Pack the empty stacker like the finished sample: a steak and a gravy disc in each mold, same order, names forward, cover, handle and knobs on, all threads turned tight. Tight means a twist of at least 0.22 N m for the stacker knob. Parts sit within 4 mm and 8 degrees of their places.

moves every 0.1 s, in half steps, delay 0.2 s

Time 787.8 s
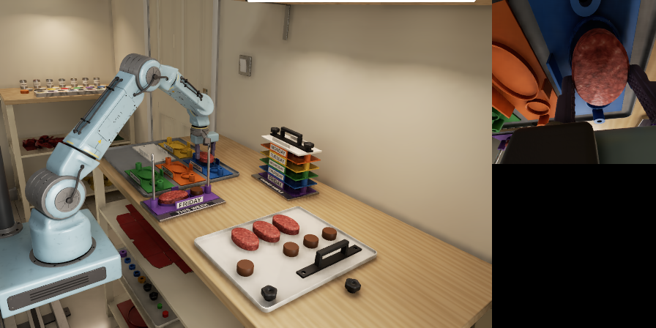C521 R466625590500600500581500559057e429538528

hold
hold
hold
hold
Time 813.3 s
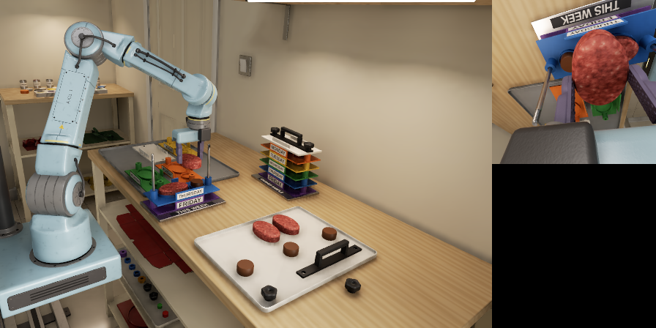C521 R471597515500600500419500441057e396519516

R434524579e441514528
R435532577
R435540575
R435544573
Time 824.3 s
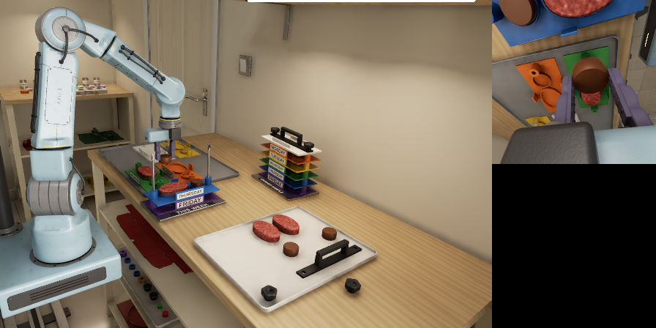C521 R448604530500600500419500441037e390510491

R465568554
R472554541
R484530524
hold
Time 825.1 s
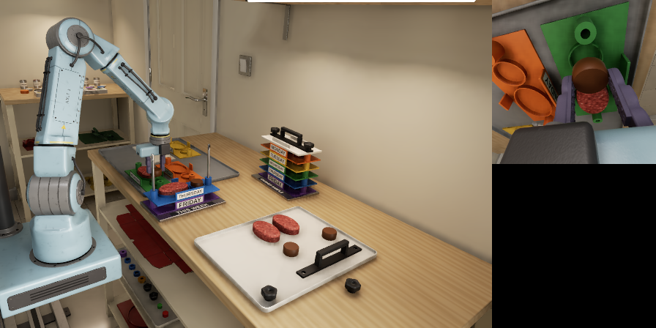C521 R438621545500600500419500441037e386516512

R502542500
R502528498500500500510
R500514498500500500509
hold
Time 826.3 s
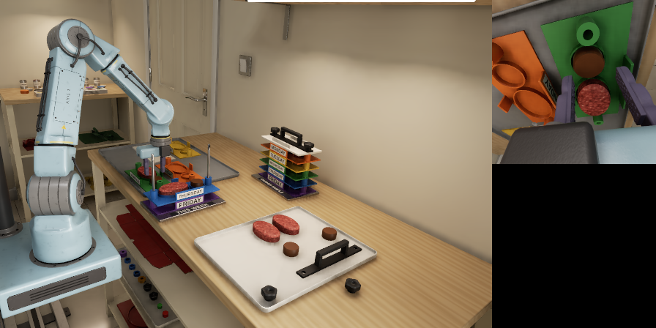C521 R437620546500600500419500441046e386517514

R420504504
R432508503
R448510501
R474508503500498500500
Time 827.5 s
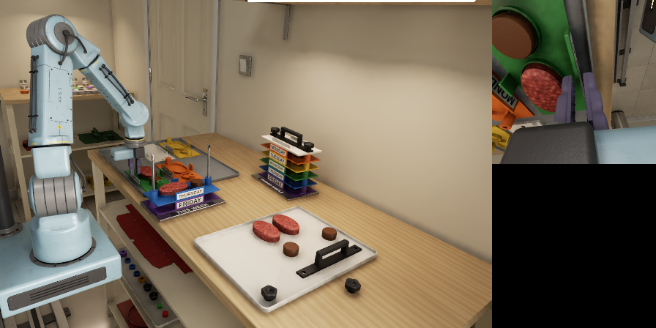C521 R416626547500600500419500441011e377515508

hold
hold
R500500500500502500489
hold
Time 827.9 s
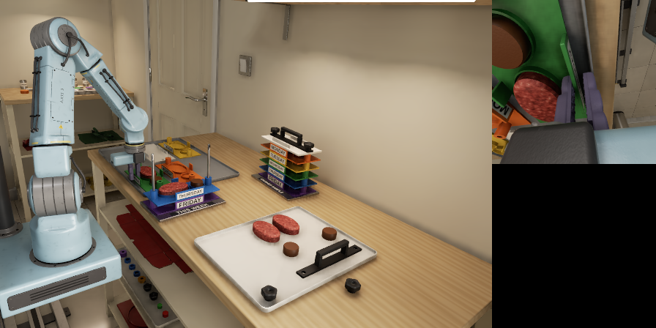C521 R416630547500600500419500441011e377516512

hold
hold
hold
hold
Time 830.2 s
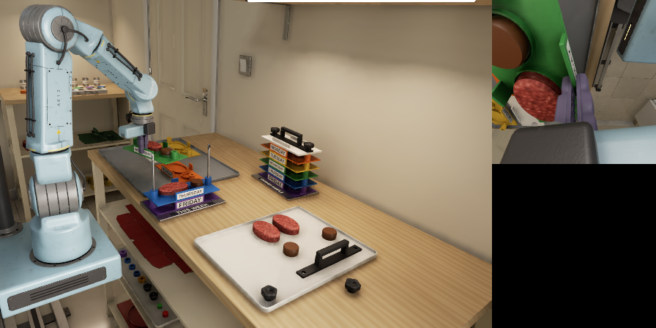C521 R427600537500600500443500418003e389508480

R543428466500464498500e541508432
R543436466500464500500e534510442
R543452466500464500500e529510453
R543466466500464500500e528510461
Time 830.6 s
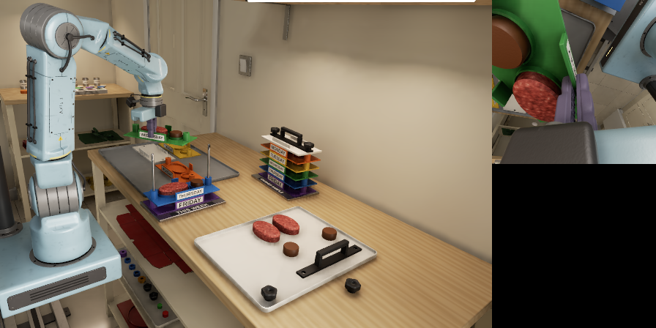C521 R436585529500600500468500405003e399509463

R539478468500464500500
R537486468500464500500
R539492468502462500500
R539496468502464500500e531514467
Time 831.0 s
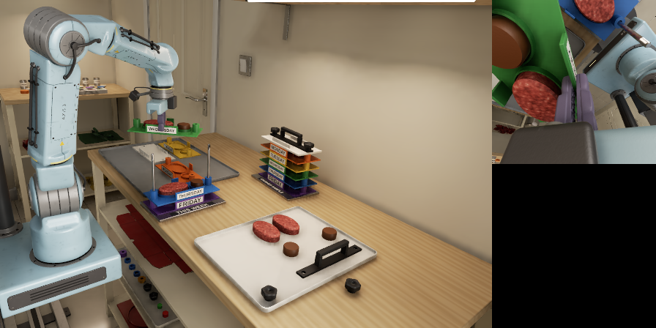C521 R445578522500600499495499400003e405511454

R539498466500464500500e533516467
R541498464500464500500e531518467
R541500466500464500500e531520469
R541504466500464500500
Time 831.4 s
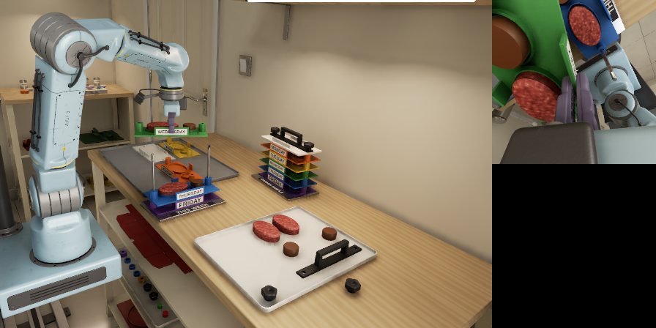C521 R454578515500600500523500403003e411514447

R541510466502464500500
R541512466502464498500
R535516470502470498500
R528520477500476500500
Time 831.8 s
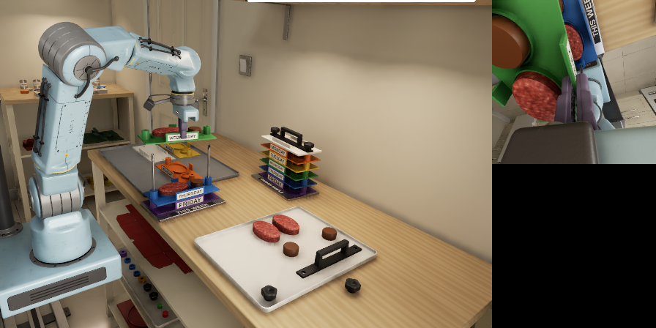C521 R463579507500600500548500412003e418518440

R515514488500486500500
hold
R498498500
hold
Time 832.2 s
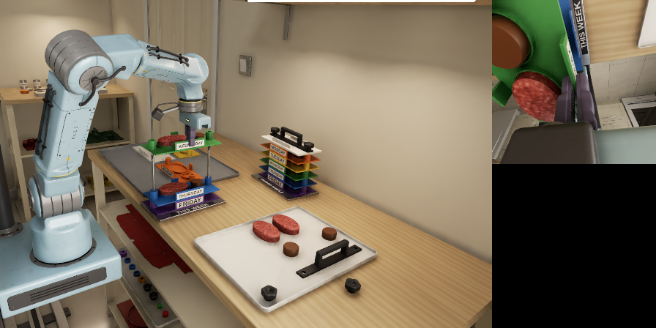C521 R468583503501600500561499421003e422521436

hold
R500502498500500502500
R500508498e509506493
R500510498
R500510500
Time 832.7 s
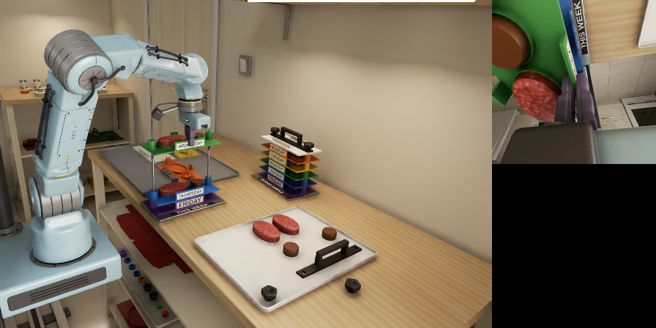C521 R468583503501600500561499421003e422521436

R498508500
R500508500
R500506500
R500504500
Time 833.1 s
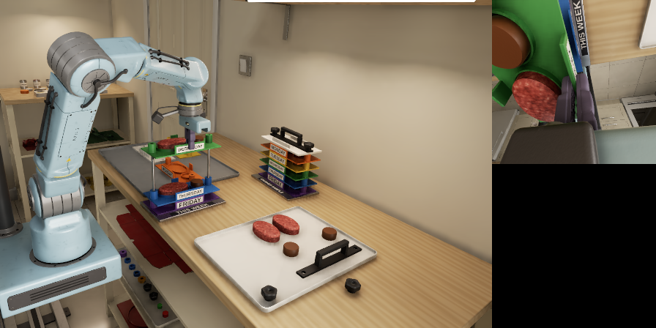C521 R468585503500600500561500421003e424522435

hold
hold
R500502500
R500526500
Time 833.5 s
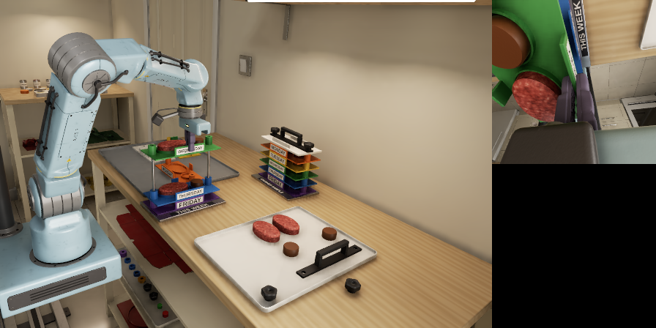C521 R468587503500600500561500421003e424522435

R500554500
R500572500e533520493
R498578500e540524494
R500578500e540522496
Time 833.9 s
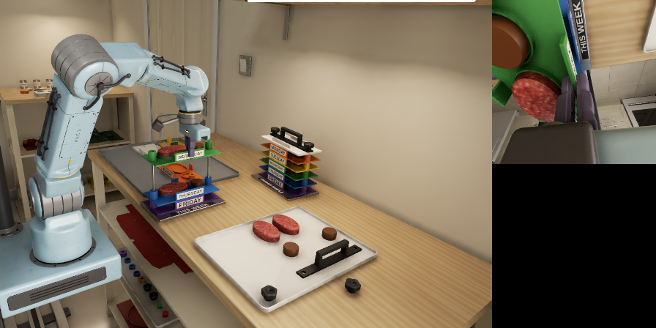C521 R468593503500600500561500421003e426523435

R500568500
R500548500
R500530500500500500510
R498512500500500500506
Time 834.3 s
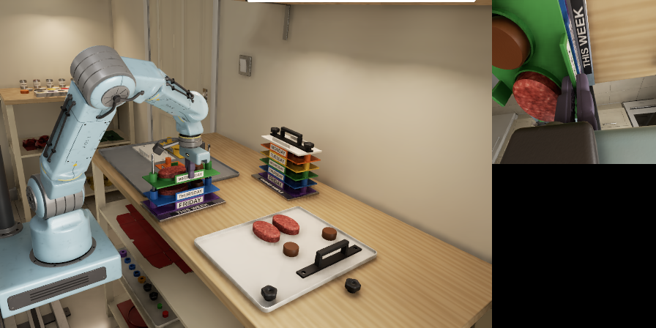C521 R468609503500600500561500421003e435528435

hold
hold
hold
hold
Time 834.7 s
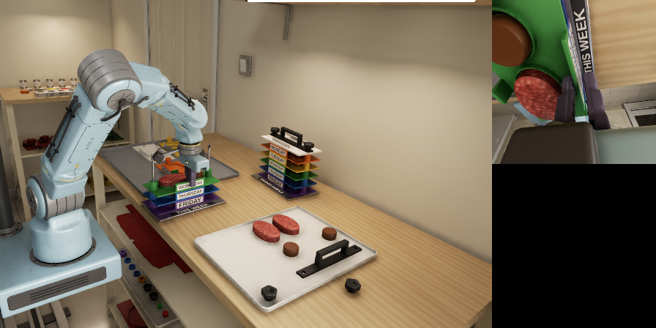C521 R468614503500600500561499421012e437529435

hold
R498494502500500500540
R498474502500500500540
R500454502500500500540
R500440500500500500540
R500440500
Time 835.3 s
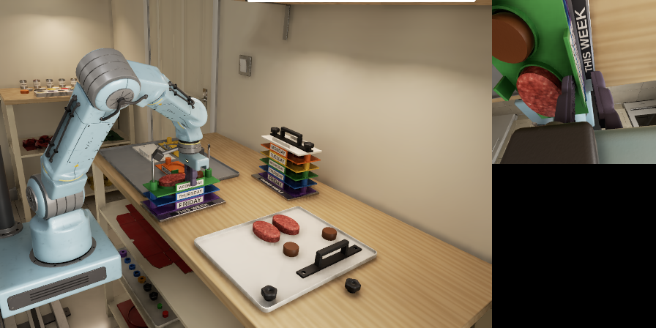C521 R467611503500600500561500421025e436528435

R500460500
R498486502
hold
R500500500
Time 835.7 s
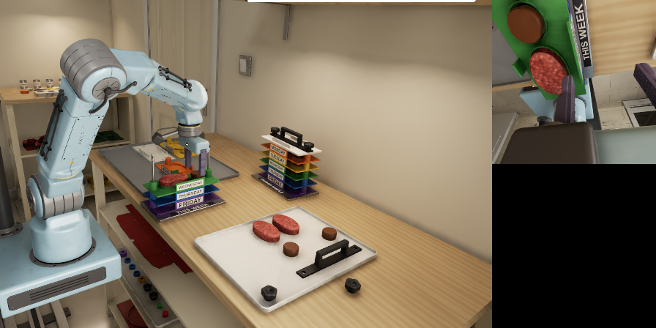C521 R467600503500600500561500421065e429525435

hold
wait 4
R502502498
hold
hold
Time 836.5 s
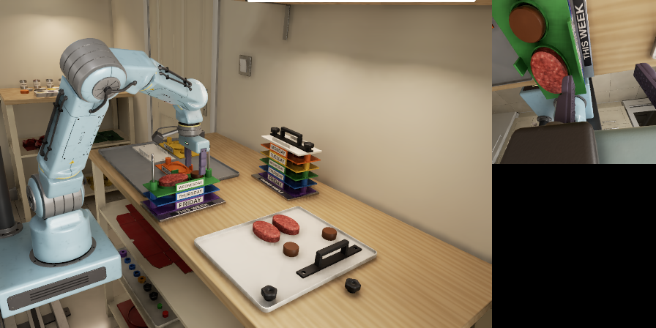C521 R467600503500600500561500421065e429525436

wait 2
R500498500
R500496500
R502494500502502498500
R504492498502504498500
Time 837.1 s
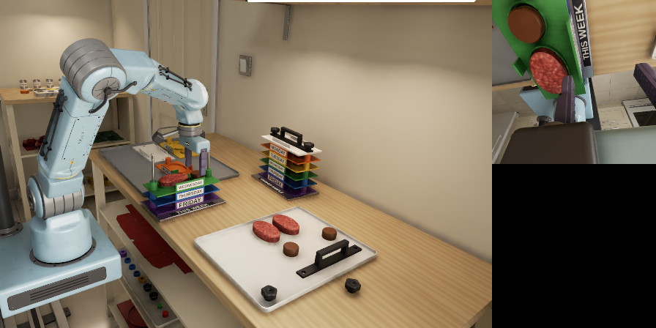C521 R468600503500600500561500421065e429525435

R504488496502506496500
R504484496500506496500
R503482494500508496500
R505480493501508494500
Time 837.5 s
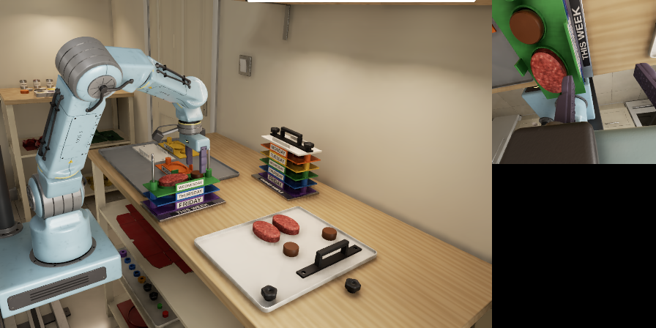C521 R468597502503600501558499419065e428524435

R507476493503510494500
R507474493501512494500
R507472491501512494500e467484507
R505470491501512492500e463482510
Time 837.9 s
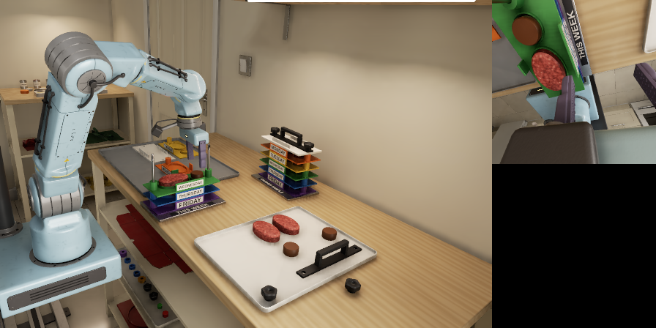C521 R470592501507600502552498415065e423522434

R507468491501514490500e463484510
R507466493501514492500e463484512
R507464493501514492500e461482514
R507464493501516490500e461482516
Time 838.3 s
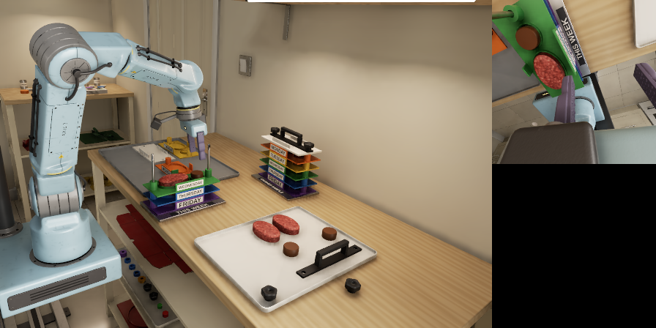C521 R471586499513599502543496410065e416519436

R507464493501518490500e458482520
R506466495501516490500e460484524
R506466497501516490500e461484528
R506466499501518490500e463484532
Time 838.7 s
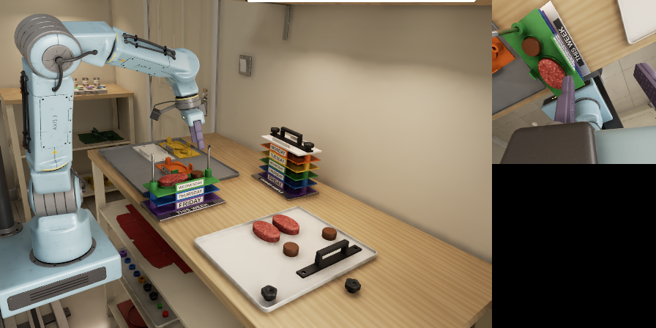C521 R473578498521598500532494405065e407515440

R508468499499518490500e465484536
R510470501499518490500e468486541
R510472503499516490500e470488545
R511474505499518492500e475488547
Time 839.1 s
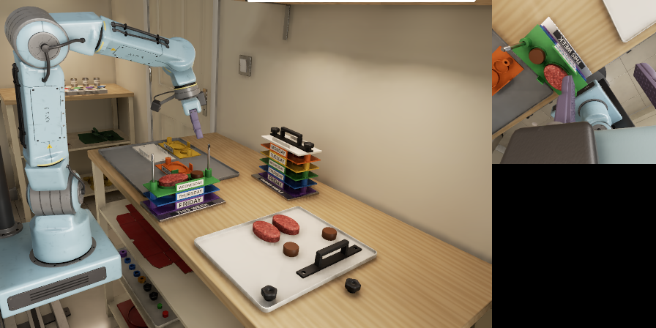C521 R474570497528596497518492402065e399511446

R513478507497518492500e481490550
R515482509497518492500e485492552
R517486510497518494500e489494553
R519490510499518494500e495494555
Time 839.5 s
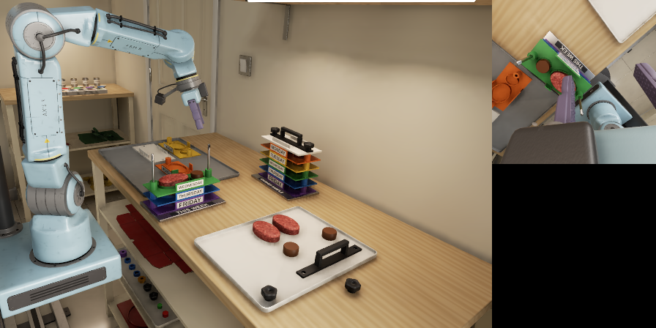C521 R477565499533594492505490401065e393509456

R523496510499518494500e499496554
R525502510498516496500
R529506509498516498500
R531510509498518498500
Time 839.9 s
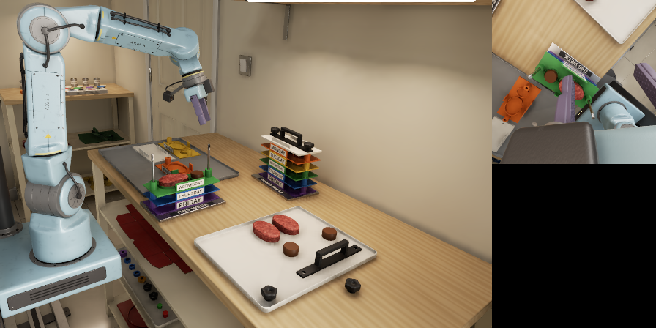C521 R481563501536592486490489401065e391508468

R533514507500518498500e525506550
R537520506500516500500e532508543
R540526502500518502500e538510542
R542532502500516502500e542512540
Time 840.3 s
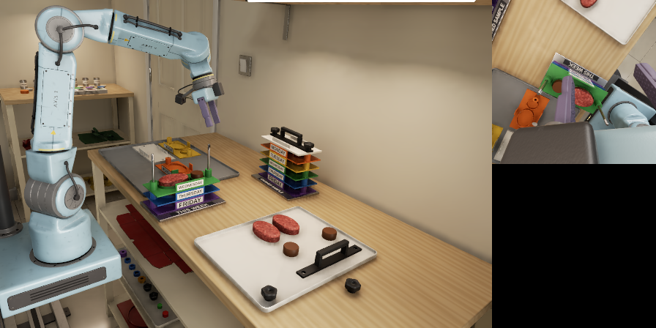C521 R488565503535592481478488403065e395508479

R542532498502516502500e544514534
R542536494502516504500e549514529
R541540492502516504500e551516523
R543544488505518506500e554518519
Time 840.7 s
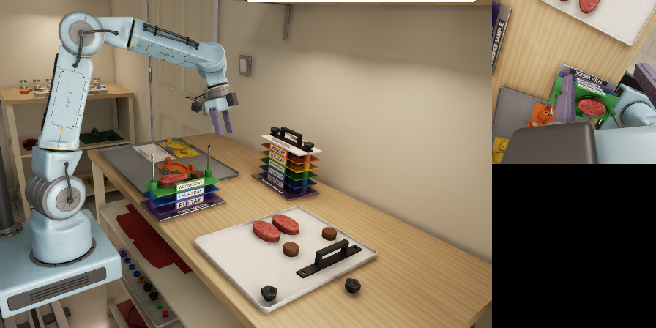C521 R497572503530593477466488407065e404511488

R543546484505516506500e556520515
R542548482505516506500e555520509
R540548480507516505500e557522502
R540550478507518505500e556522496
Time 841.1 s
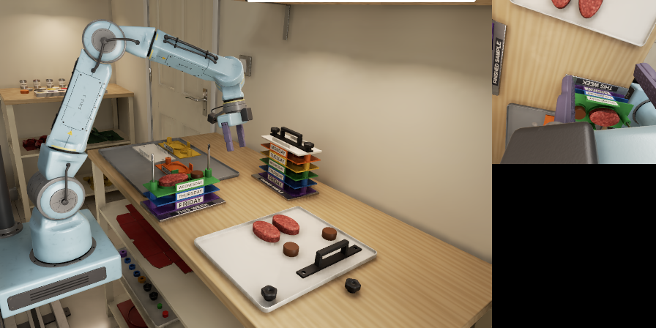C521 R506582500524594477455489411065e416515493

R536548476507516505500e554522493
R534550475509516507500e553524489
R533550471509516505500e551524485
R529548471509516505500e546524481
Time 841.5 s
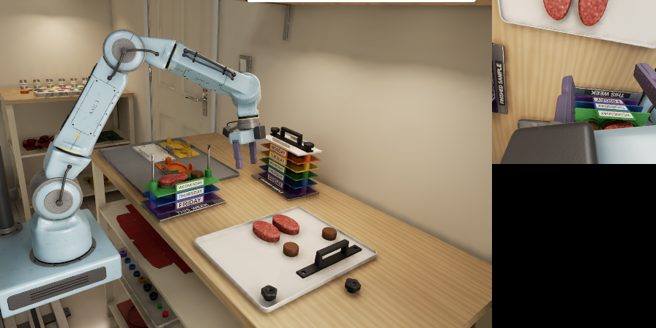C521 R515592495516596479445491417065e428520493

R527546471509514505500e544524479
R525544471509514505500e542522478
R523544470511514505500e540522474
R521540472511514505500e537522472
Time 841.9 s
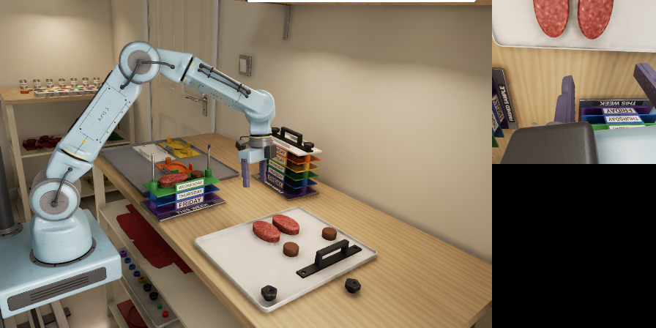C521 R521603489510598484436494424065e439525489

R519538472509514505500e533522473
R516534474508512503500e530520475
R514534475508512503500e527518473
R514530475508510503500e525518473
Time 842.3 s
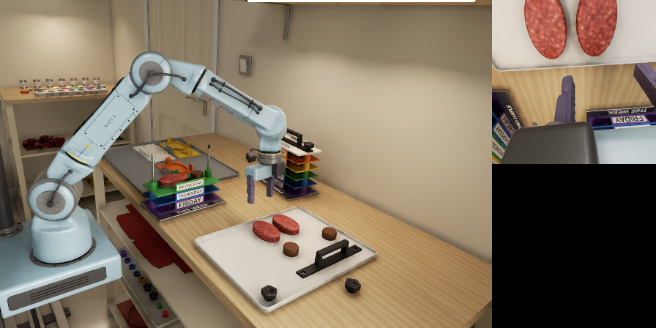C521 R526611483505599490428496430065e447530484

R512528477506510503500e522516476
R510524481506510501500e518514478
R508522483506508501500
R507518485506506501500
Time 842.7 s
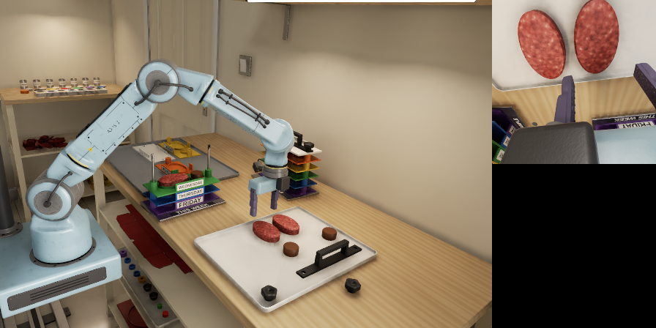C521 R528618478502600495423498436065e453534478

R507514487504506502500
R505512487504506502500
R503510492
R501504494
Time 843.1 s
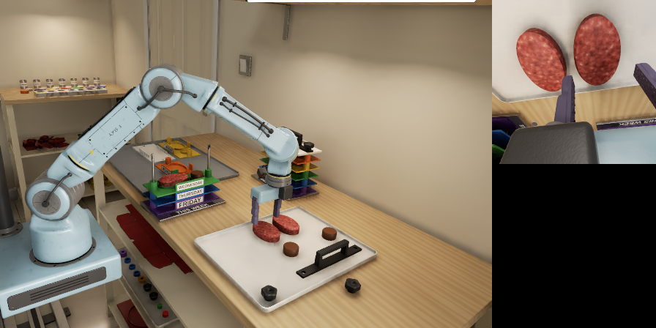C521 R530622475500600499420500440065e456537475

R502502498500502500500e501502490
Re501502492
hold
hold
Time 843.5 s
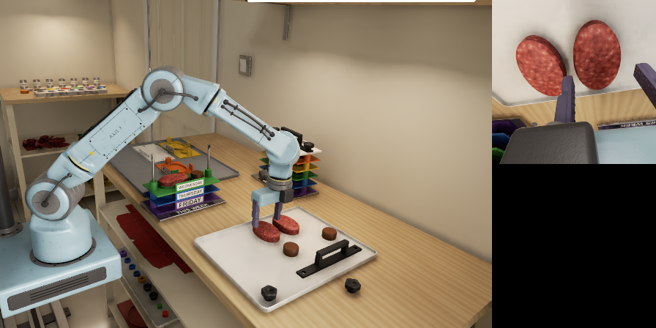C521 R530623474500600500419500442065e457538473

hold
R498516498
R498532498
R500534498
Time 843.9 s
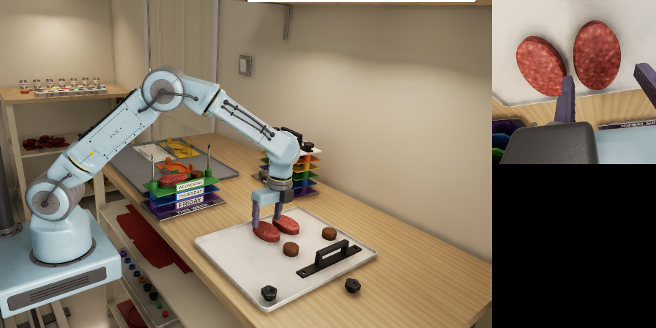C521 R531623474500600500419500442065e457538473

R498528498
R498516498
hold
hold
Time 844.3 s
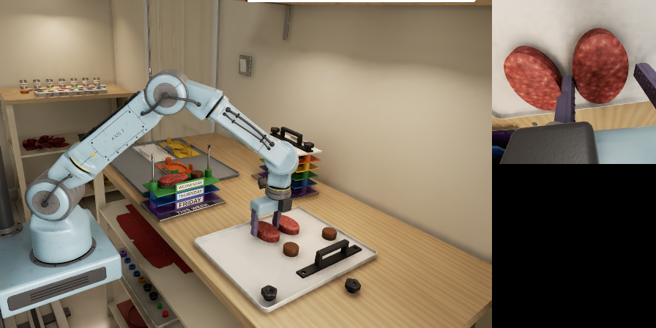C521 R530630473500600500419500442065e459540473

R500498500500500500487
hold
hold
hold
hold
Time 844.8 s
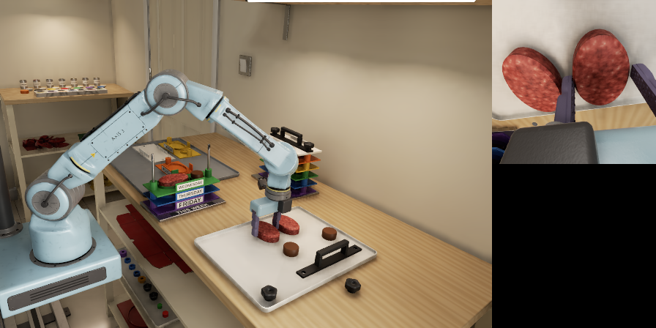C521 R530630473500600500419500442058e459540473

hold
R500500500500500500490
hold
hold
hold
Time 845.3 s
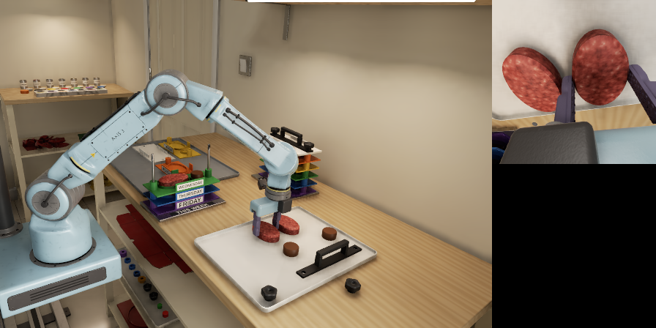C521 R530630473500600500419500442057e459540473

R500480500
R500462500
R500454500
R502460502
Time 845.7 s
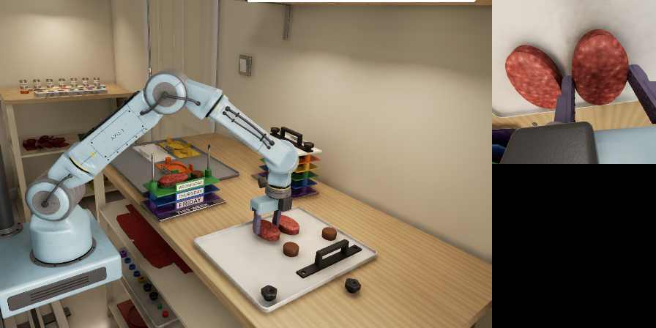C521 R530627473500600500419500442057e458539473

R500476502
R500492500
hold
hold
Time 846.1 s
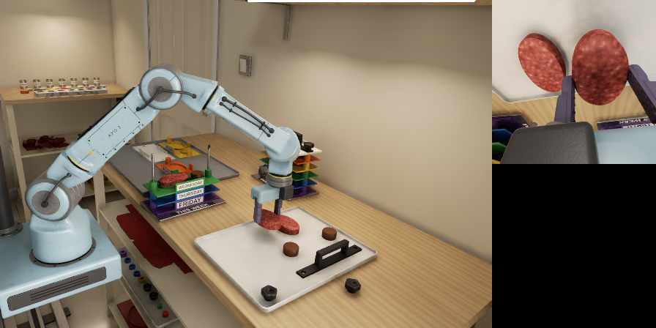C521 R530620473500600500419500442057e456537473

R484478526500486500500
R469456553500472500500
R459442570500464500500
R455440575500458500500
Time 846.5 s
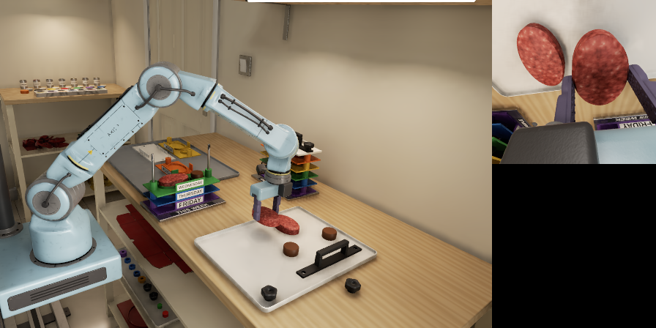C521 R528617477500600500423500436057e454535474

R455440575500458502500
R453436577500458502500
R455438575500458500500
R455440575500460500500
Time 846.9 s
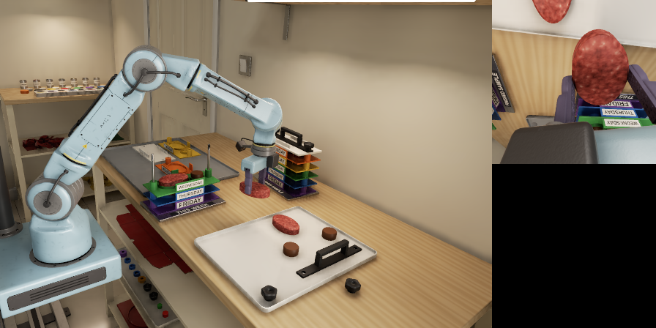C521 R518604493500600500446500416057e444527478

R455440575500460500500
R457440577500460500500
R454440579502458500500
R454444581500456502500
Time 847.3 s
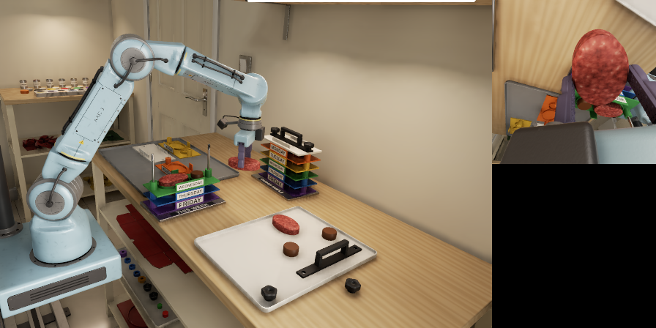C521 R508591509500600500474500404057e435522482

R452452581500456502500
R448464588500454500500
R445478590502450500500e488496517
R447488590502450500500
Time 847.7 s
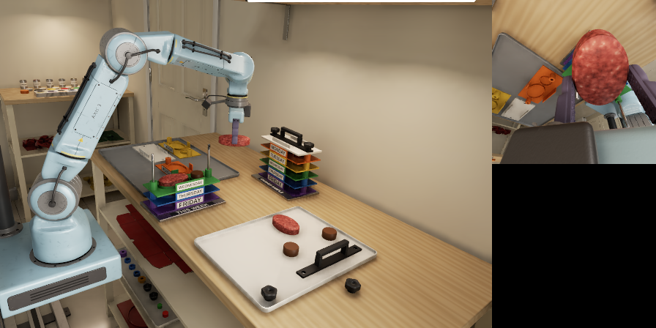C521 R498580527500600500507500400057e429519486

R447496590500450500500
R445500592500450500500
R447502592500452500500
R447506590500452500500
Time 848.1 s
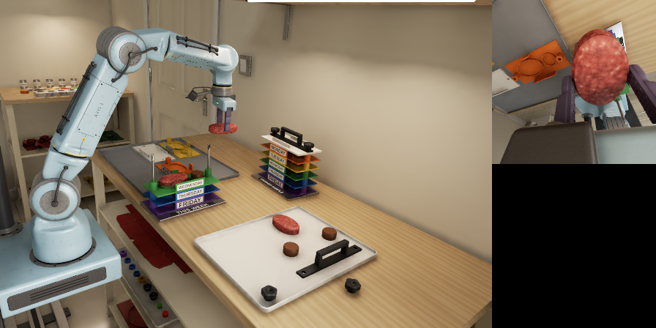C521 R485578547500600500544500410057e426519491

R445514592500450500500
R445522592502450500500
R448532588502452500500
R448540584502454502500
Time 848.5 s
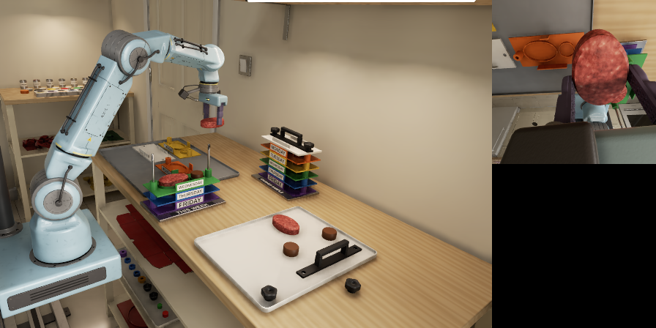C521 R473580566500600499573500432057e427521499

R450544583500456500500
R452546581500456500500e517534553
R450546581500456500500
R450548583502456500500
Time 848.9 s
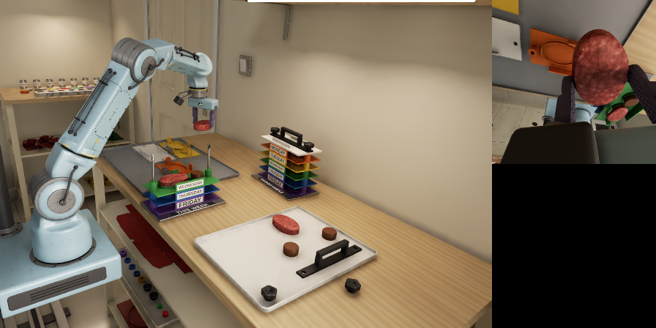C521 R462589585500600500592500461057e429527510

R450548581502456500500
R450548583502456500500
R452548581500456500500
R450548581500456500500
